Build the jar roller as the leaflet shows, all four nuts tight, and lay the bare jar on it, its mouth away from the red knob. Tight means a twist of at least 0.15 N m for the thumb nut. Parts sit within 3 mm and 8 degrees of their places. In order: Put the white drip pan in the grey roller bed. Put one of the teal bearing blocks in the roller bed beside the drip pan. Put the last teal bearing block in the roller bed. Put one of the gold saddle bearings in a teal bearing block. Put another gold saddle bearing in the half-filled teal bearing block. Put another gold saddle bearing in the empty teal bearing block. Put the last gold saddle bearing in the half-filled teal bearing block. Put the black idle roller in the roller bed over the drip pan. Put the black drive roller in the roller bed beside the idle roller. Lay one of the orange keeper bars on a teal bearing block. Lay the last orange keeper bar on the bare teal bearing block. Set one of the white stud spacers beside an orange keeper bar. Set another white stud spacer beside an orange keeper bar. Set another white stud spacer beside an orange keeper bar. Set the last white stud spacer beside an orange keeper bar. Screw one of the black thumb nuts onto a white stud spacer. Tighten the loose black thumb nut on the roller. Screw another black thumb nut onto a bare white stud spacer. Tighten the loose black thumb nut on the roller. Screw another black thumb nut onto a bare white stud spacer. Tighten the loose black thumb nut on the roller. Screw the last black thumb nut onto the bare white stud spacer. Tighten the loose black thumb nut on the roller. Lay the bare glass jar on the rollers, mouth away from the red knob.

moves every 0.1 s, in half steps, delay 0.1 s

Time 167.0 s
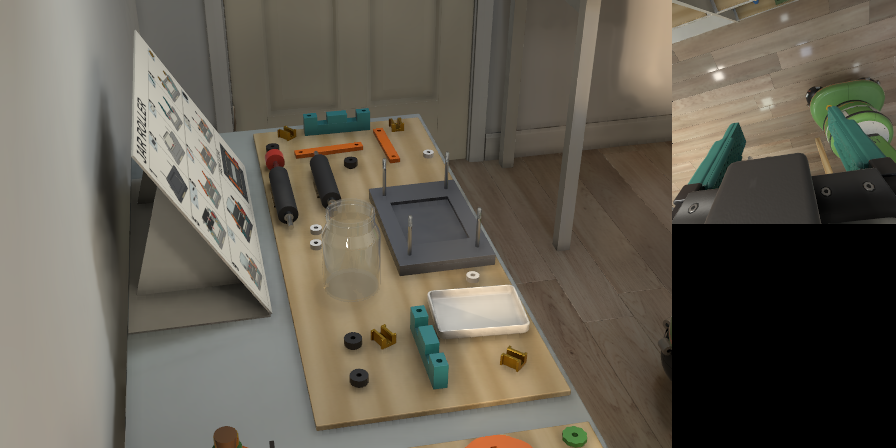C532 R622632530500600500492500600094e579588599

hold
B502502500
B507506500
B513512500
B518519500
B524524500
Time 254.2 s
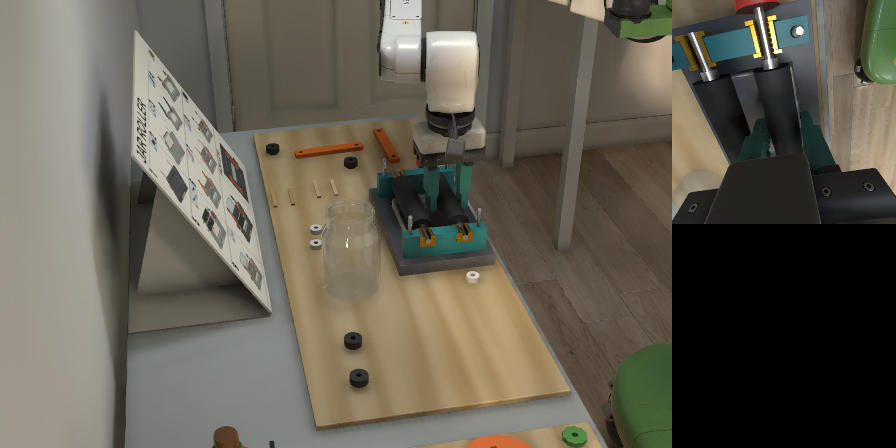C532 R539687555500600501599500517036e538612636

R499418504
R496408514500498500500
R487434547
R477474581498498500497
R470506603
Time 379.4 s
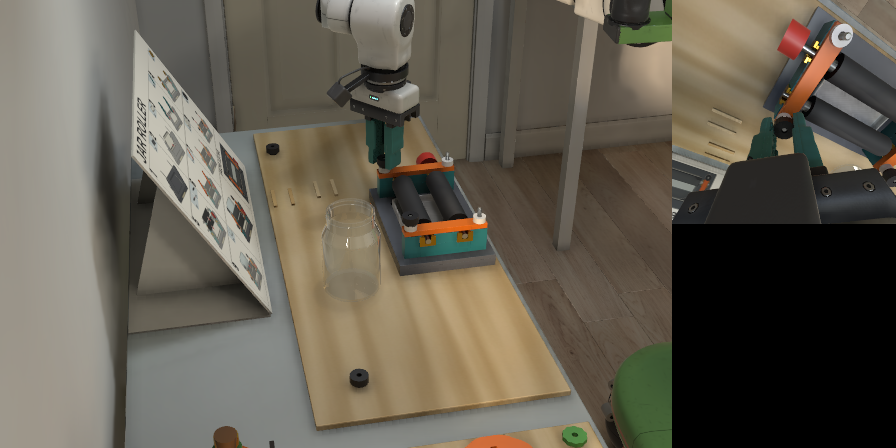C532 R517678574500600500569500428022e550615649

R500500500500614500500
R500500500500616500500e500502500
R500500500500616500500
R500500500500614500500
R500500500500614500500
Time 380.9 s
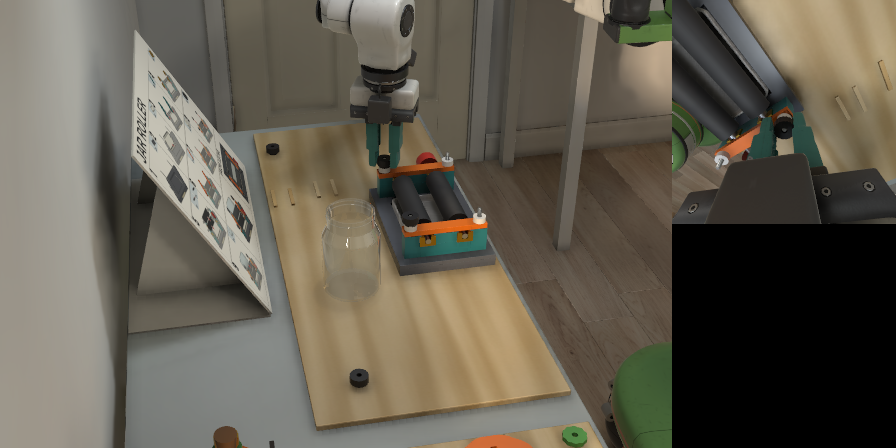C532 R517679573500600500403500525022e550613649

R500500500500500500510
R500500500500500500507
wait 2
R502500500500492500500
R502500500500456500500
R500500500500416500500
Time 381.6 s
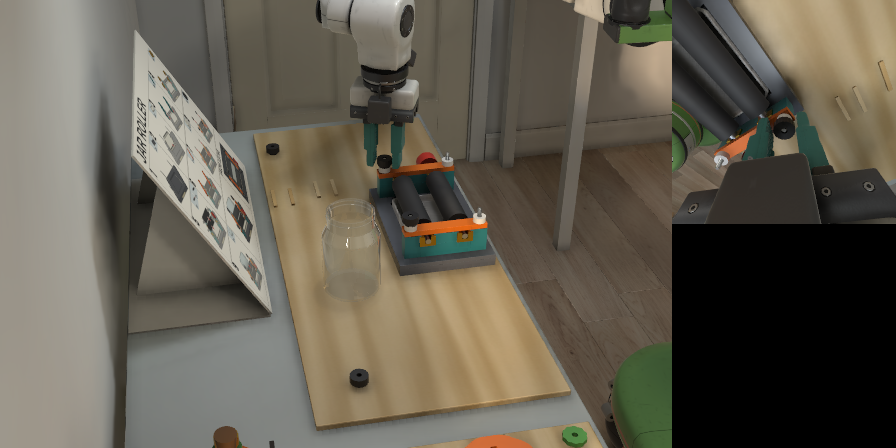C532 R517679573500600500403500523029e550613649

R500498500500394500500e498506498
R500498500500390500500
R500500500500390500500
R500500500500390500500
R500500500500390500500
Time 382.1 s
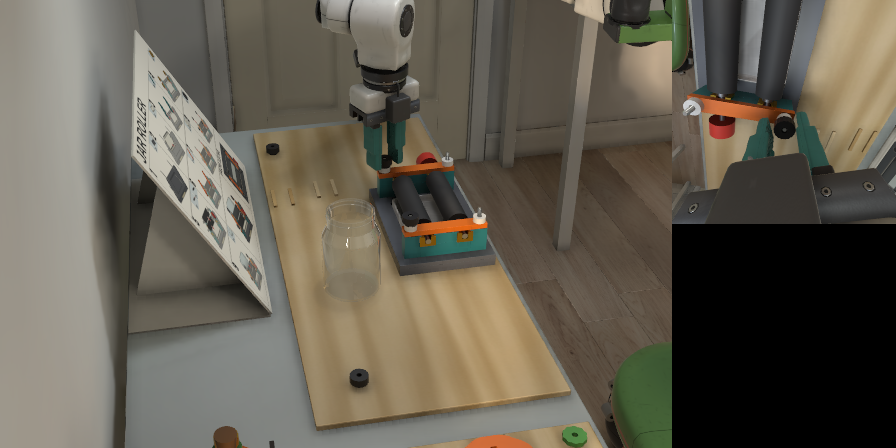C532 R517679574500600500420500440029e550614649

R500498500500390500500
R500498500500390500500
R502500498500390500500
R502500500500392500500e500510500
R500500500498392500500
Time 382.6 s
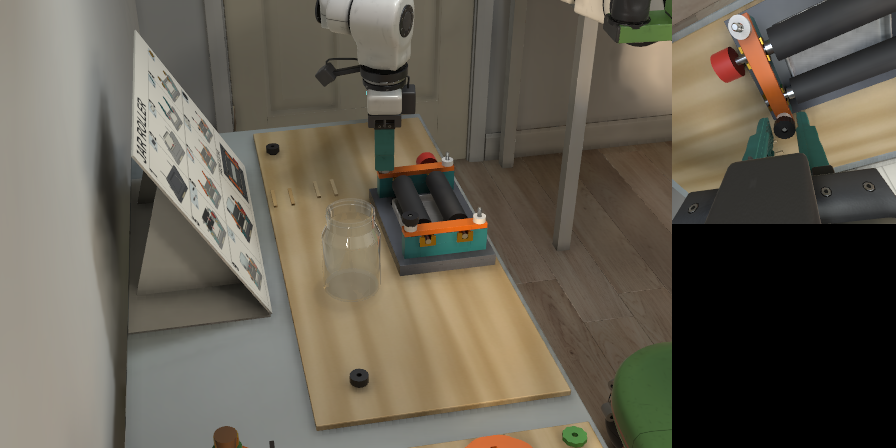C532 R517679573500600500507500400029e550614649

R500498500498390500500
R500498500500390500500
R500500500500390500500
R500500500500390500500
R500500500500390500500
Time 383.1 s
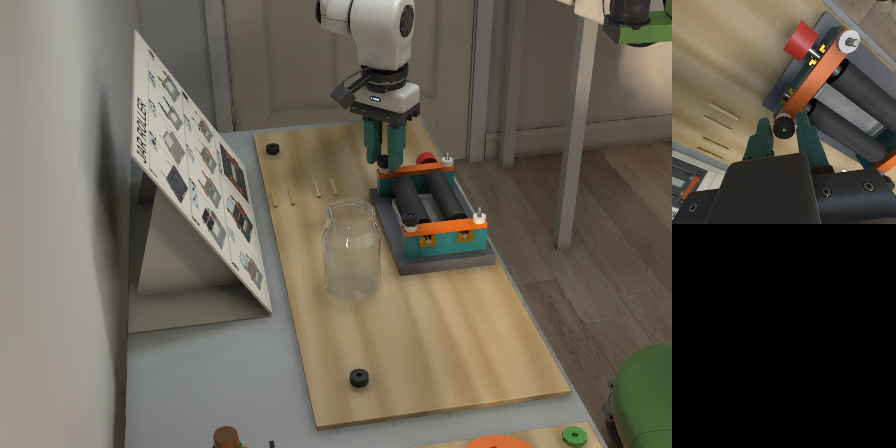C532 R517679573500600500587500451029e550615649

R500498500500390500500
R500498500500390500500
R500500500498390500500
R500500500498390500500
R500500500500392500500
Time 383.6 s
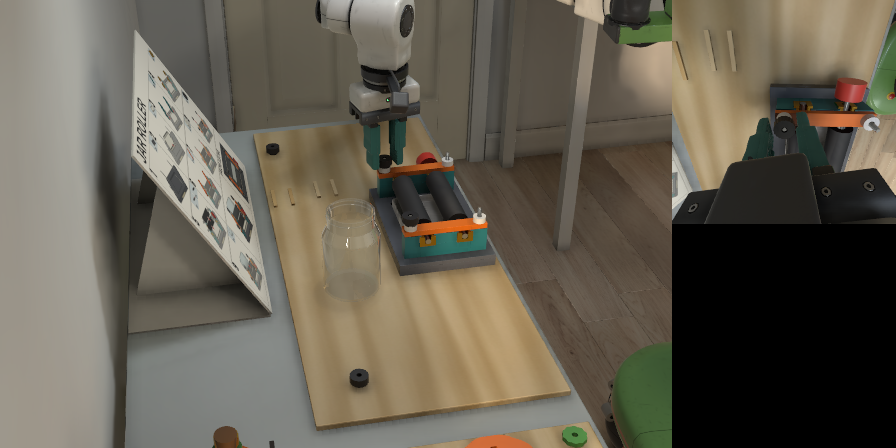C532 R517679573500600500589500546029e550615649

R502498500500390500500
R502500500500390500500
R500500500500390500500
R500500500500398500500
R500498500500434500500
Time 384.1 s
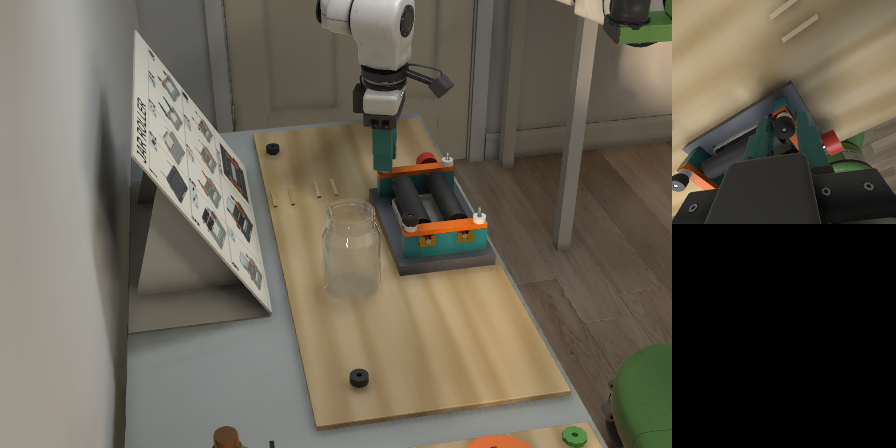C532 R517679573500600500510500599029e550615649

hold
R500500500500496500500
R500500500500500500485
hold
hold
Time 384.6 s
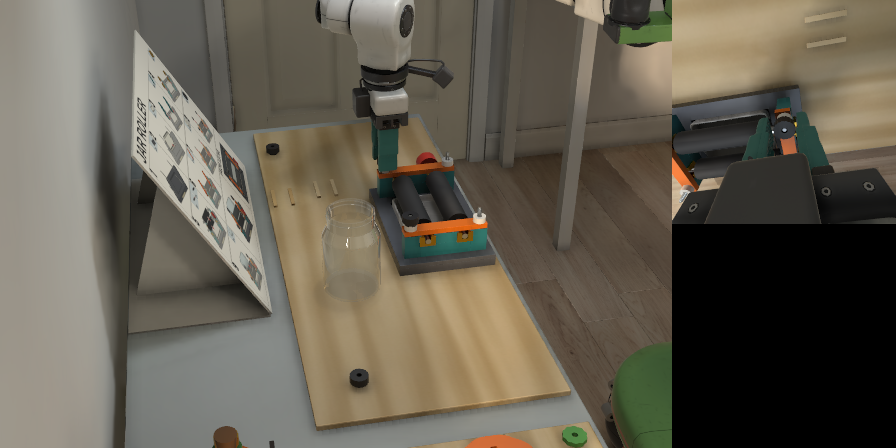C532 R517679574500600500481500598029e550615649

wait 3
R500500500500500500491
hold
hold
R500500500500546500500e500504500
R500500500500592500500
R500500500500614500500
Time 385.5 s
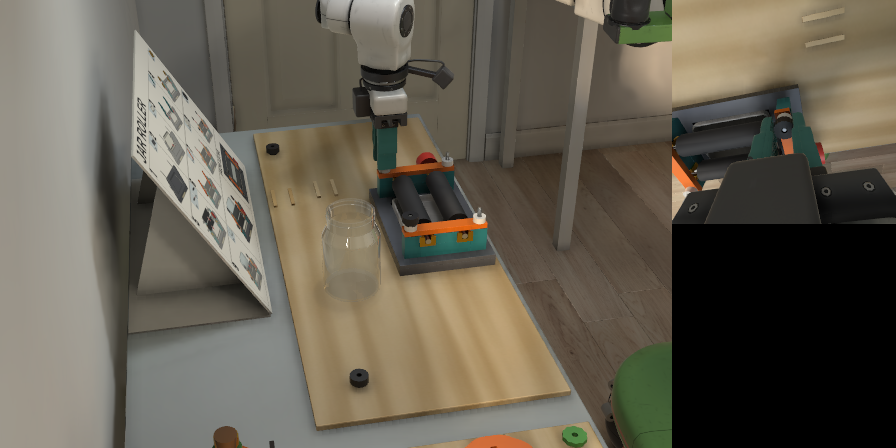C532 R517679574500600500492500600021e550616649

R500500500500614500500e500502500
R500500500500614500500
R500500500500616500500
R500500500500616500500
R500500500500616500500
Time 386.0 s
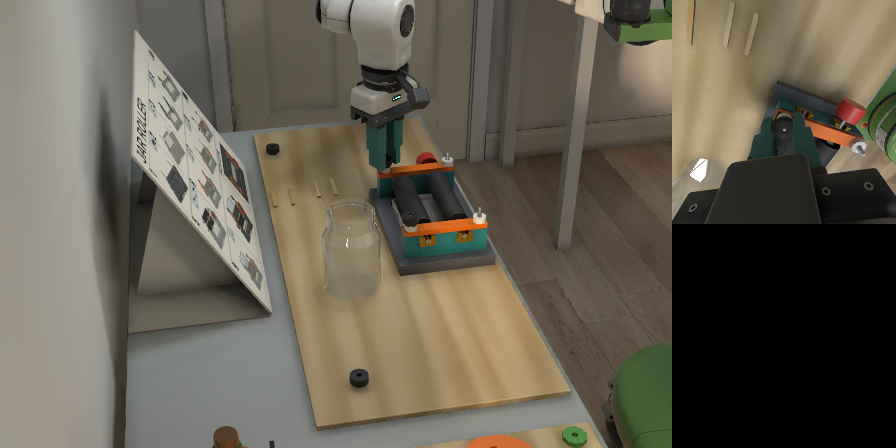C532 R517679573500600500582500558021e550616649

R500500500500614500500
R500500500500614500500e498506498
R500500500500616498500
R500500500500616500500
R500500500500614500500
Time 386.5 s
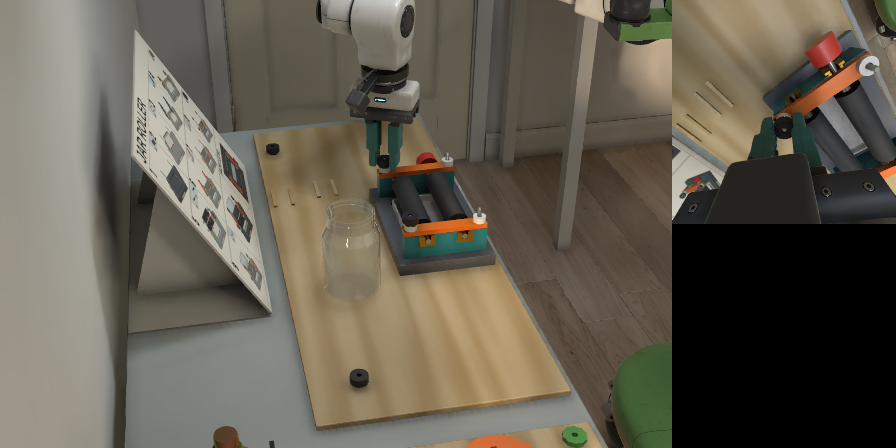C532 R517679573500600500591500459021e550616649

R502500500500614500500
R502500500500616500500
R502500500500612500500
R500500500500592500500
R500500500500570500500
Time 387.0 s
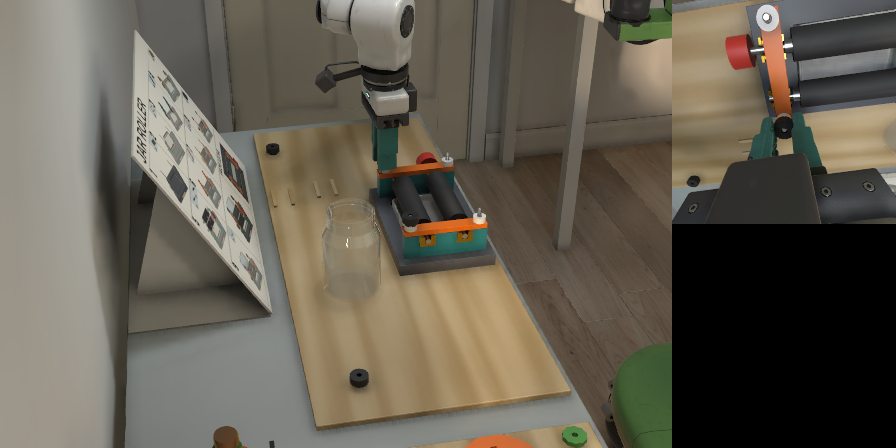C532 R517679574500600500512500401021e550615649

R500500500500560500500
R502500500500556500500
R502500500500556500500
R502500500500554500500
R500500500500544500500
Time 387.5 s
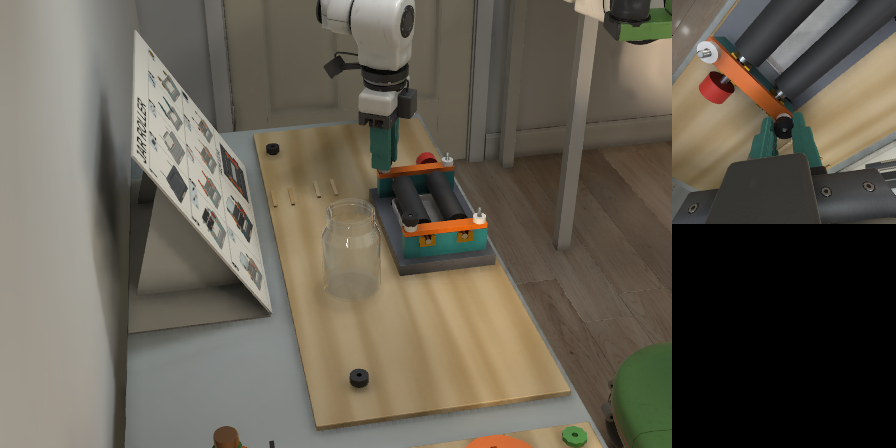C532 R517679574500600500458500409021e550614649

R500500500500494500500
hold
hold
hold
hold
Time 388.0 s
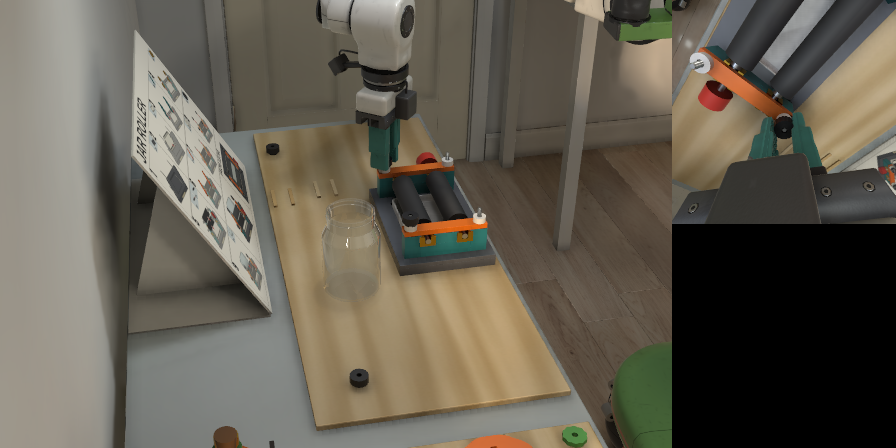C532 R517679574500600500451500413020e550614649

R500500500500498500510
R500500500500498500507
hold
hold
hold
hold
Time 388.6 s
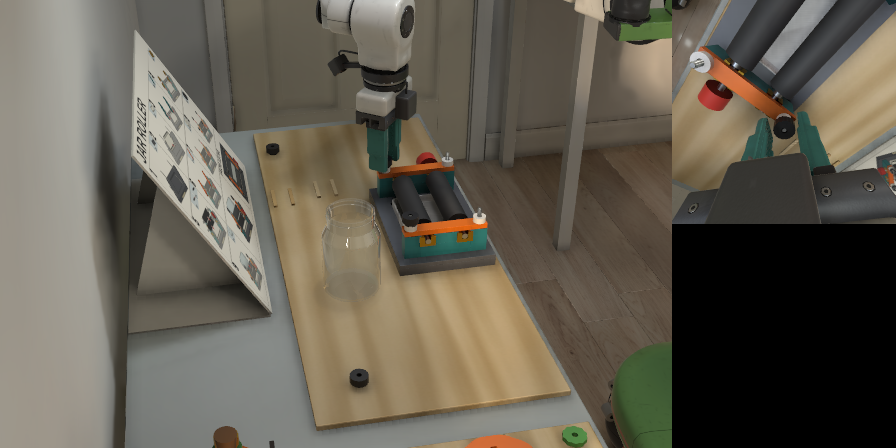C532 R517679574500600500452500412028e550614649

hold
hold
R502476500500494500500
R497456504500484500500
R481458519500466500500
R462478537500448500500
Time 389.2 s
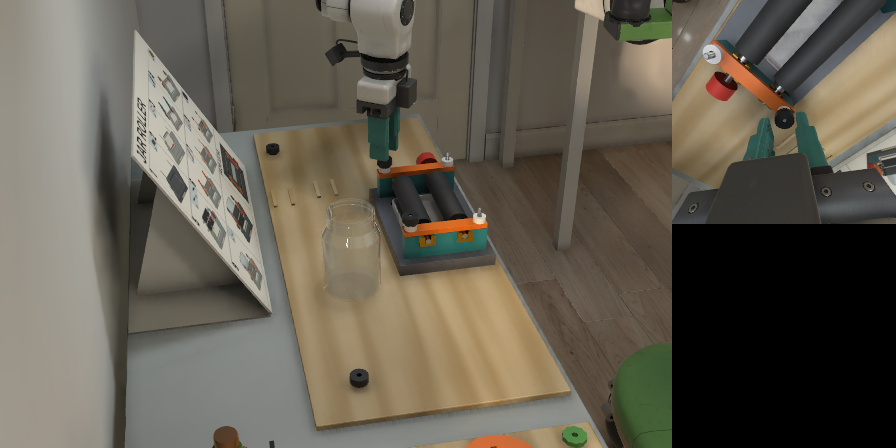C532 R516673574499600500459500409027e550611649

R443502554500436500500
R431520566500434500503
R426530573500434500500
R426530573500432500500
R424532573500432500500
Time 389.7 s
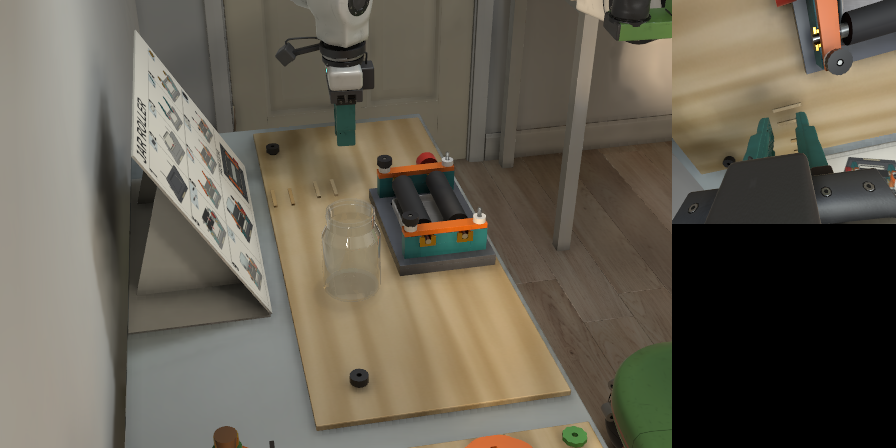C532 R500676590500600499515499401028e554613652

R424530573500432502500
R424530571500432502500
R424530571502432502500
R429528568502436502500
R433526565502440502503
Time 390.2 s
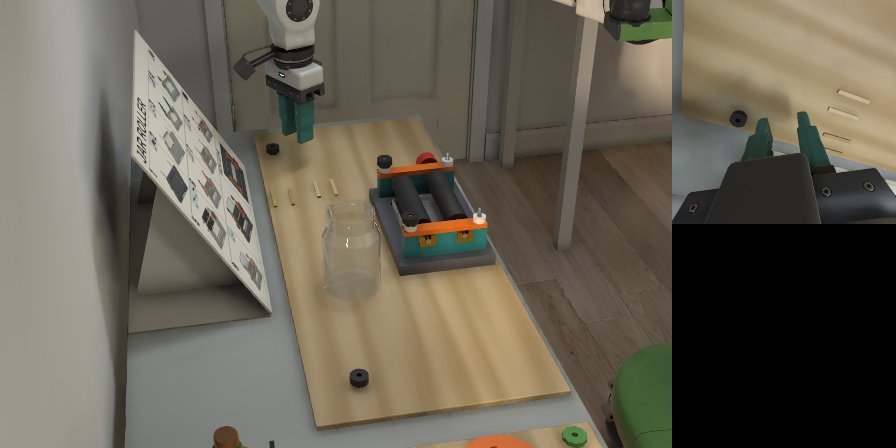C532 R480684609500600500569499427030e552619651

R448520551500452500500
R463514533500468500500
R481506515502484502500
R493502505502494502500
hold
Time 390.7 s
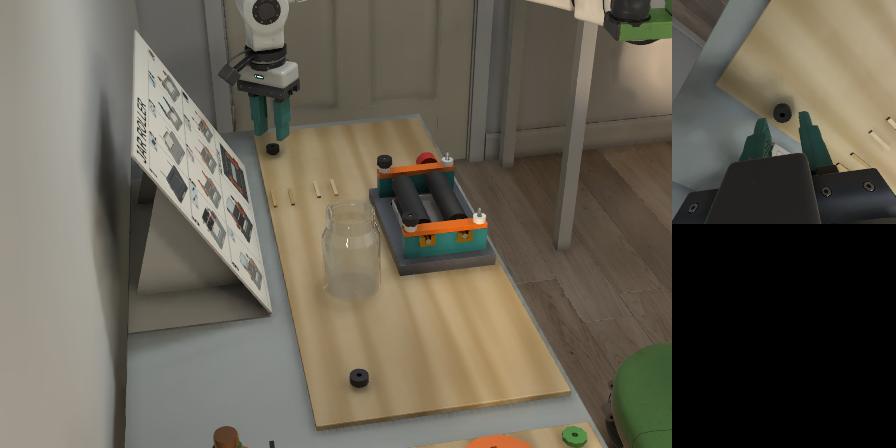C532 R470688619500600500587500452033e547622647

hold
hold
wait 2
R500516500
R500534502
R500540502
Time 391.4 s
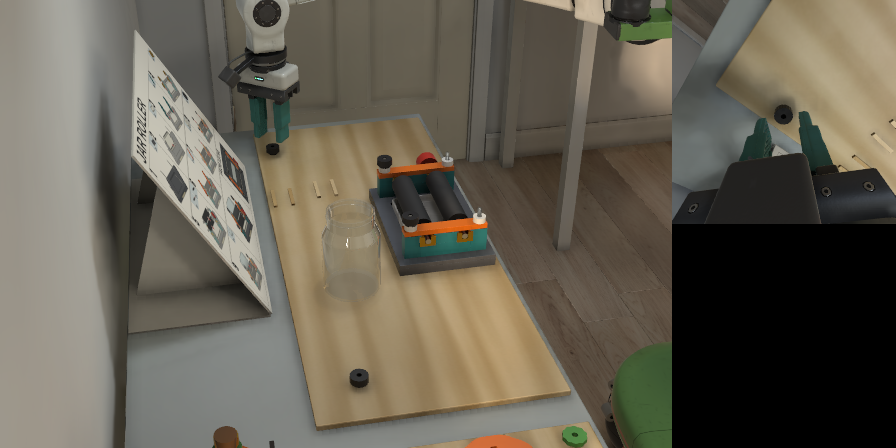C532 R470690619500600500587500452033e547622647

R500532500
R500520500
hold
hold
R500498500500500500480
hold
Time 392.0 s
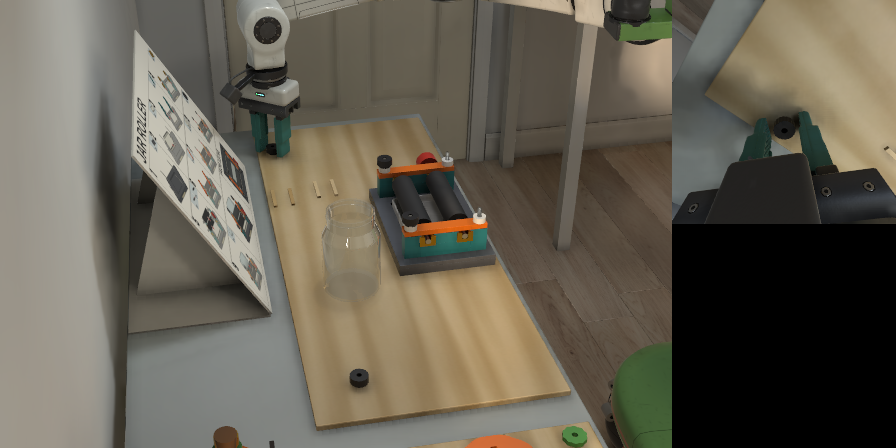C532 R470696619500600500587500452033e547626646

hold
hold
hold
hold
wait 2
R502476498
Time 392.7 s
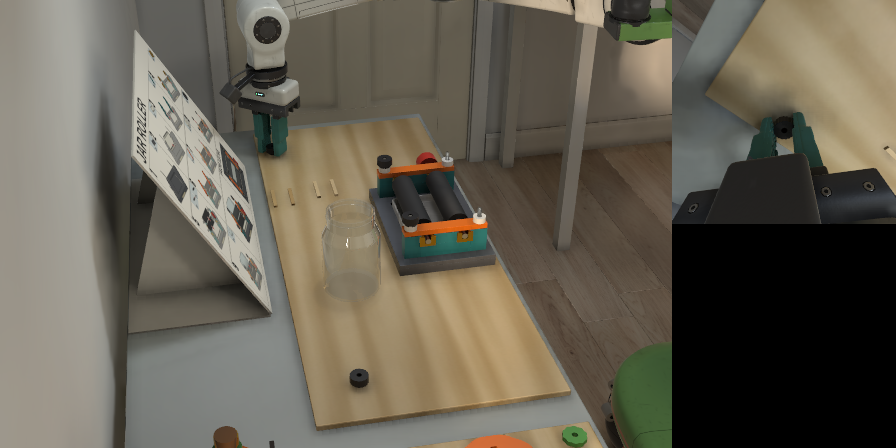C532 R470696619500600500587500452022e547626646

R511456494500494500500
R540452478500476500500
R571466460500456500500
R589470449498444500500e543486539
R595472446498442498500e541492535
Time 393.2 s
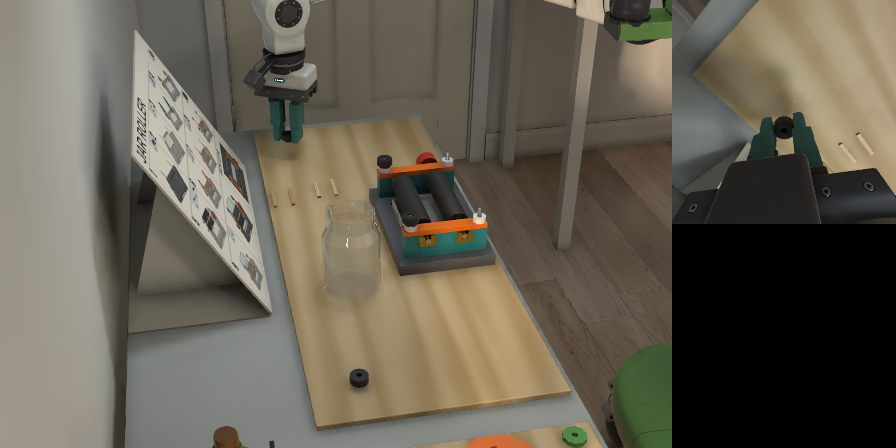C532 R480687613499600501596501471022e551621651

R596472444500442498500e538488530
R596472444500440498500e531482525
R595472446498440498500
R595472446498442498500
R596472444500442498500
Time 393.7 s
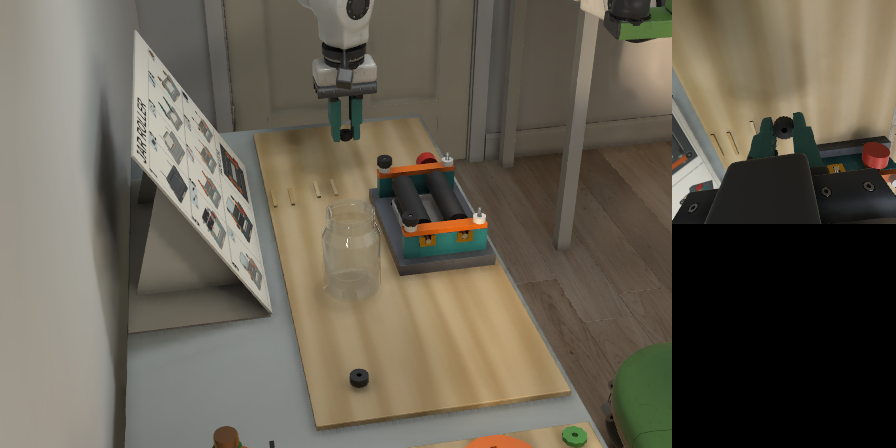C532 R504680599499600500597501524022e561617658

R596472444500440498500
R595472446498440498500
R595472446498442498500
R591474445500444500500
R585476450500448500500
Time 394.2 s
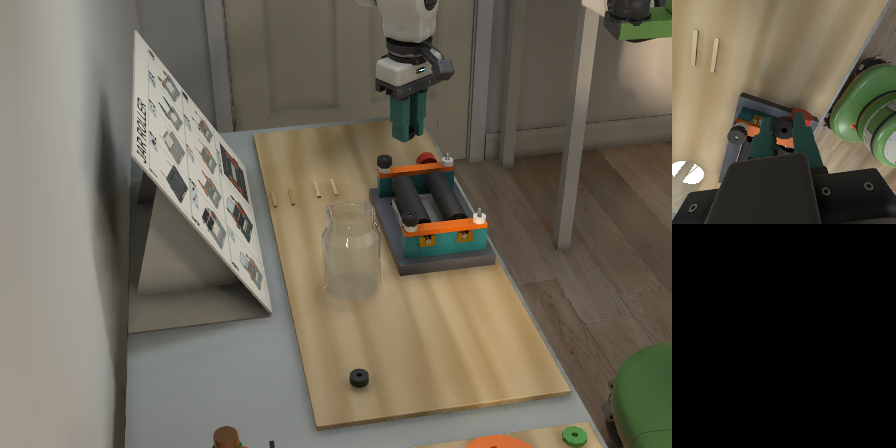C532 R529673585500600500572500569022e564612660

R567480462500458498500
R547486473498470498500
R525494486498484498500
hold
hold
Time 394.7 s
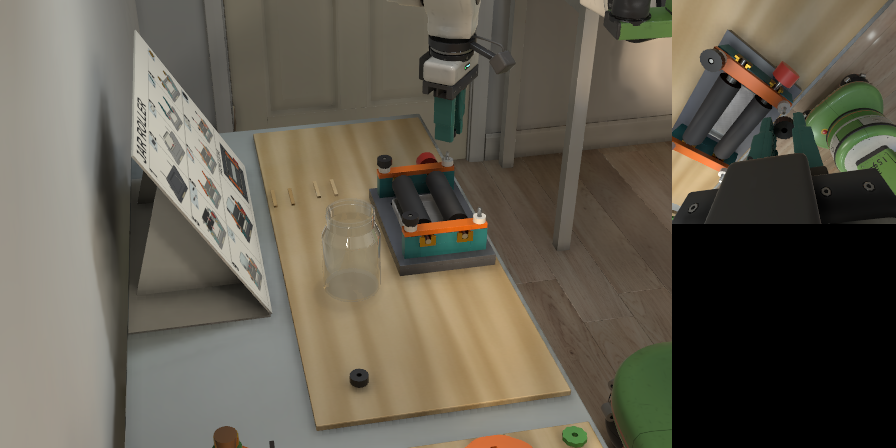C532 R542669578500600500550500587022e561609658

hold
R500498500
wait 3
R500514500
R500526500
R500528498
R500520500
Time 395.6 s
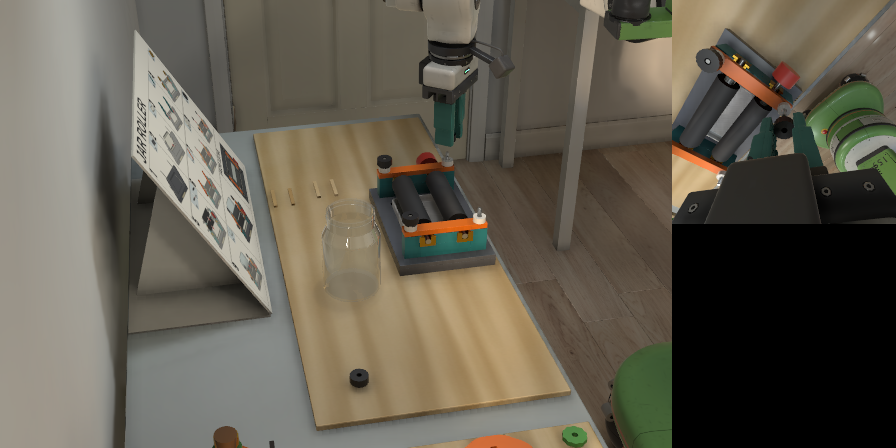C532 R542672578500600500550500586022e561611658

R500516500
R500516500
R500514500
R500512500
R500508500
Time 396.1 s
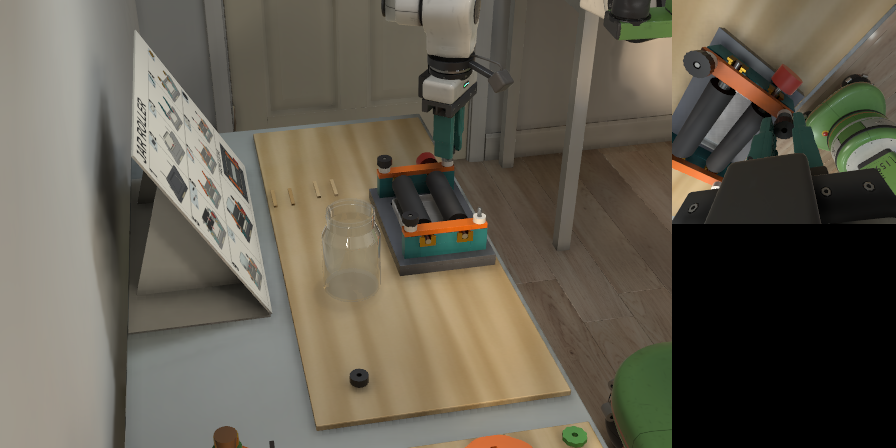C532 R542677578501600500550500586022e561614658

hold
hold
R500500500500544500500
R500500500500586500500
R500500500500606500500e500506498
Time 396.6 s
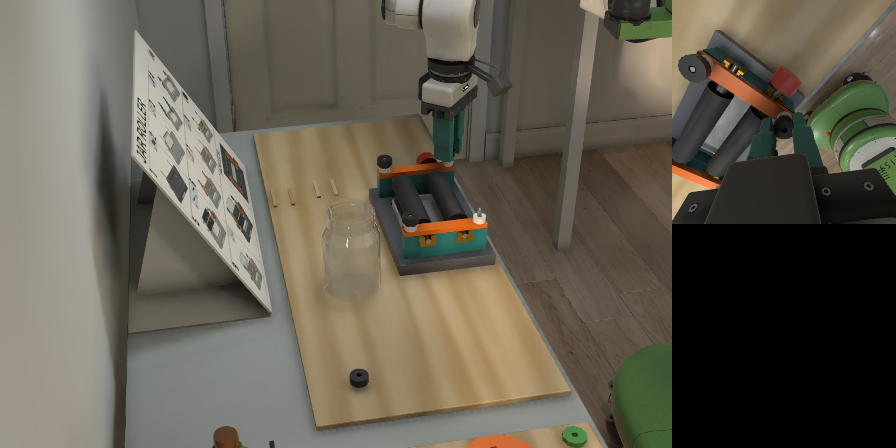C532 R541678578500600500559500580022e561615658

R500500500502606500500
R500500500502608500500
R500500500500608500500
R500500500500606500500e500502500
R500500500502606500500
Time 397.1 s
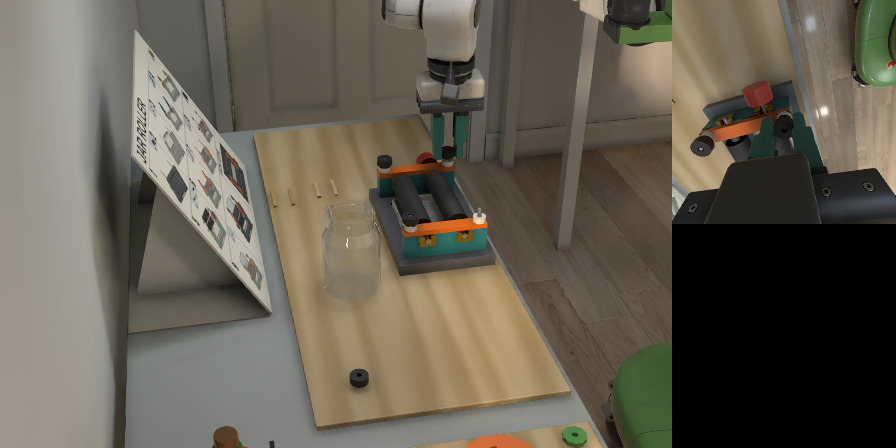C532 R541678578500600500600500497022e561615658

R500500500500608500500
R500500500500608500500
R500500500500608500500e500504500
R502500500500608500500
R502500500500606500500
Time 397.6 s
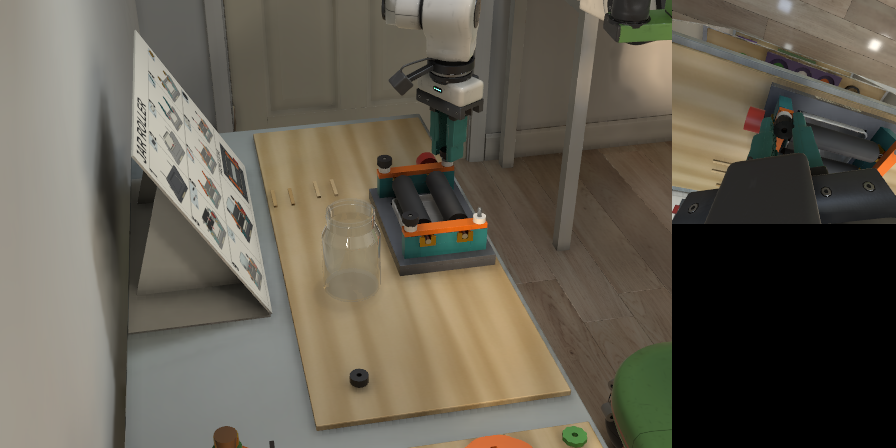C532 R541678578500600500555500416022e561615658

R502500500500606500500
R502500500500608500500
R502500500500608500500e500504500
R502500498500608500500
R502500498500608500500
